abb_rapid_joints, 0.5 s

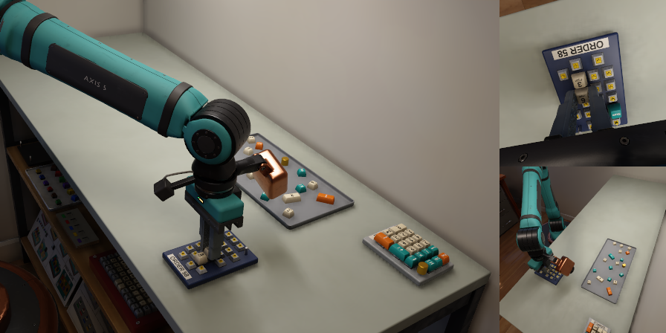R joints 48 6 99 0 75 -54, 493 -485 40, 0 0 -100, -9 100 0, 17. Camera 138 -1164 658, 45 73 -51, 87 -48 8
MoveAbsJ [48.3,5.8,99.4,-0.2,74.6,-53.5], vmax, fine, tool0;
g_MoveTo 16.6;

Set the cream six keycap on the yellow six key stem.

MoveAbsJ [48.2,5.9,99.5,-0.2,74.6,-53.5], vmax, fine, tool0;
g_MoveTo 31.6;
